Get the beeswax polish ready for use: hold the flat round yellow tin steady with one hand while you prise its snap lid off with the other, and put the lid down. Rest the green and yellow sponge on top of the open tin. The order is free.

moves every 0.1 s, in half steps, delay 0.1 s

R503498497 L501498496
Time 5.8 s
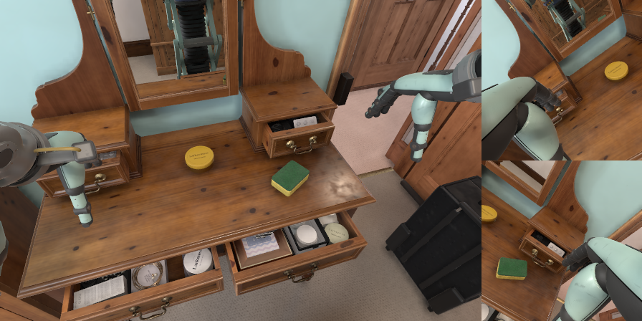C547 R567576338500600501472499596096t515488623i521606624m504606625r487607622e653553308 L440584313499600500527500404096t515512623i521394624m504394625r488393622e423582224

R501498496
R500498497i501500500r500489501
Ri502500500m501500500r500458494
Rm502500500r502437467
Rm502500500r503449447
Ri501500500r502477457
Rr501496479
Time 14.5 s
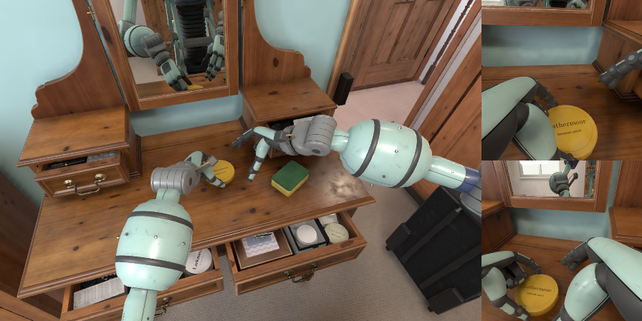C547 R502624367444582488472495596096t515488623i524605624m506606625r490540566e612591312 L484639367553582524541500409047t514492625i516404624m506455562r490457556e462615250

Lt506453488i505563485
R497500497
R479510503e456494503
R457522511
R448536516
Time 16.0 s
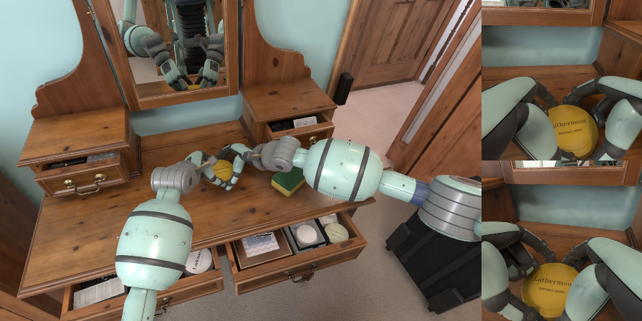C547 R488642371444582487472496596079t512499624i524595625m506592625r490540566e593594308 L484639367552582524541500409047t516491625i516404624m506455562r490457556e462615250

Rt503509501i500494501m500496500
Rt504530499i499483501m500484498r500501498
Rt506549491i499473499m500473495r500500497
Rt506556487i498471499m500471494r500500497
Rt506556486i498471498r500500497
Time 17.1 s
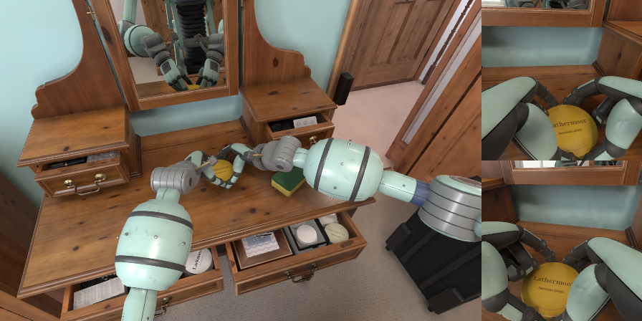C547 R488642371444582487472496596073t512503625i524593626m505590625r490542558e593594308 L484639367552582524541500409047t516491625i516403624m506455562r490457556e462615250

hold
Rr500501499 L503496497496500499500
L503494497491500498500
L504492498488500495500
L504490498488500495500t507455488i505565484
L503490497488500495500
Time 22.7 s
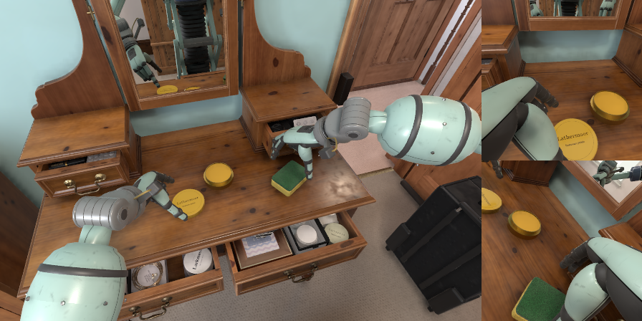C547 R533631365500600500428500570087t515496625i524597626m507600625r490540566e628578315 L461627339549585520540498409071t515512623i515394624m506457574r490460566e440611225

R501550496500500500500t500510500i500490500m500489501 L489434429492508525500
R501536496t500509500i500489500m500489500 L491442430492508525500
R501516496t500509500i500491500m500489500 L493452440493508521500
Rt500502500i500500499m500499500r500500499 L494462454494506516500
Rt501505500i500499500m500499500r500500497 L496478473
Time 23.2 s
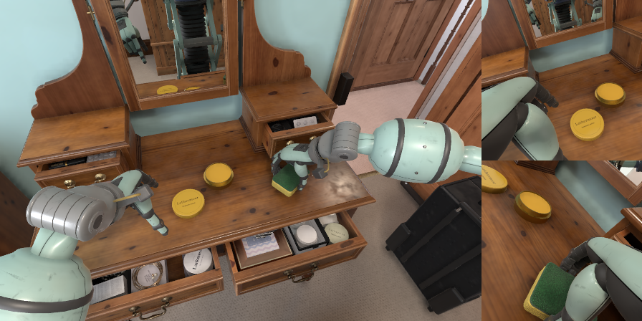C547 R533641365500600500428500570059t515509625i524583626m507584626r490540566e627582314 L458611322531594512534501406071t515512623i515394624m506457574r490460566e430602219

Ri500499500m500499500
Rm500497499r500500497 L500500497
R500500497t500504499r500500497
Rt500504500i500498500
Rt500505500i500497500m500497500r500501498
hold
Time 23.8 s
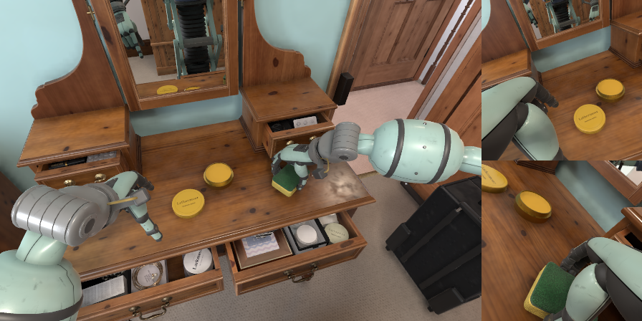C547 R533641365500600500428500570056t515512625i524582625m507583625r490541560e627582314 L457610320529595511533500406071t515512623i515394624m506457574r490460566e430601218

L500498497
Rt500505500i500497500m500497500
hold
hold
Ri500497500m500497500
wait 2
Rt500505500
hold
Rm500497499
hold
R502484494t501505499
R503454490
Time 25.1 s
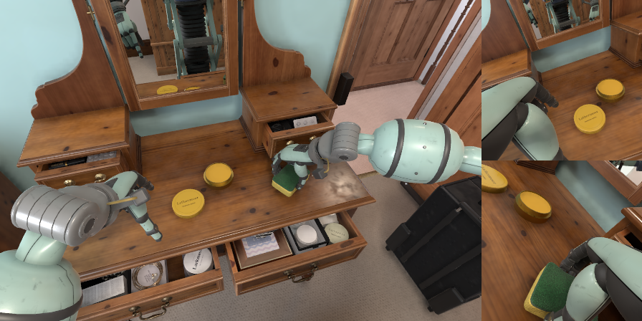C547 R533640365500600500428500570053t515513625i524580626m507581625r490541560e627582314 L457610320529595511533500406071t515512623i515394624m506457574r490460566e430601218

R494432485500504500500i500497500e488470511
R474432481500512500500t500505500m500497500
R456444481500522500500
R439460483500530500500
R426474488500534500500
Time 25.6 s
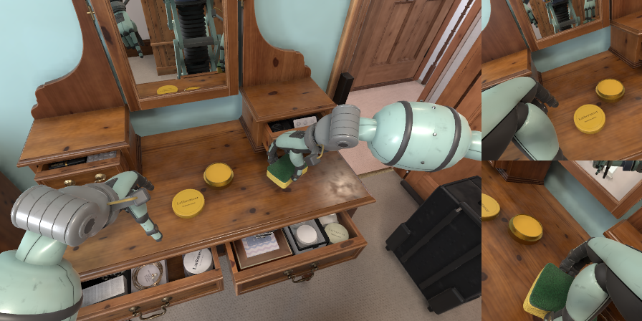C547 R524625361500600500440500580052t515514625i524579626m507581625r490541560e620576316 L457610320529595511533500406071t515512623i515394624m506457574r490460566e430601218

R417486496500532500500m499497500
R408496504501526498500e376494496
R405502512501520498500t500506499
R405506517502514501500i500497499m500497499
R411510517502512501500
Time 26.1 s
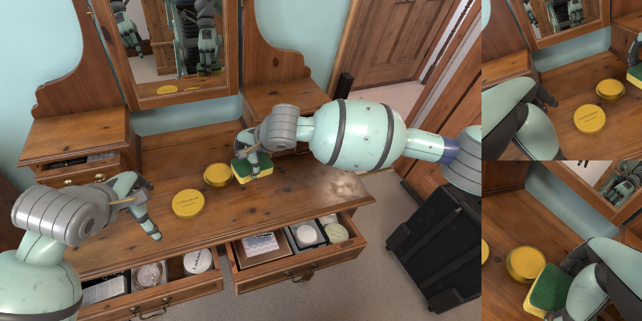C547 R499625363500600499460501592051t515514624i524579626m506581626r490541560e590574314 L457610320529595511533500406071t515512623i515394624m506457574r490460566e430601218

R421510517500512500500
R437506513501508498500t500505500m500497500
R450504508503506500500
R472500503502504501500
R495498496502502501500
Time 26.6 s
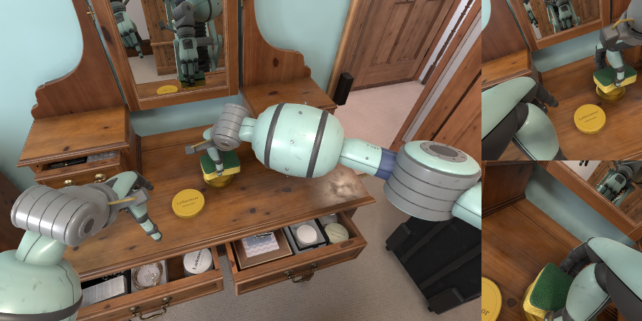C547 R482627367501600499467502594050t515514624i524579625m506580626r490541560e565572303 L457610320529595511533500406071t515512623i515394624m506457574r490460566e430601218

R507498495
hold
Rm500497499
hold
hold
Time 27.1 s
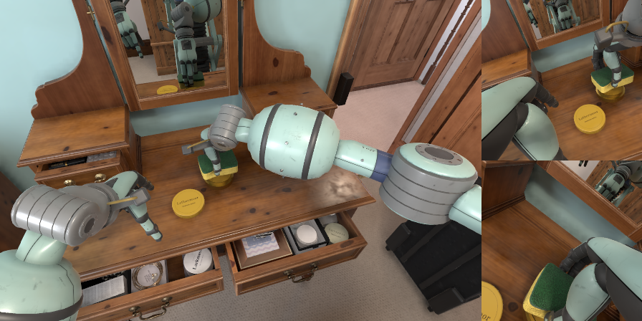C547 R482627367500600499467501595050t515514624i524578625m506580625r490541560e565572303 L457610320529595511533500406071t515512623i515394624m506457574r490460566e430601218

hold
hold
hold
hold
hold
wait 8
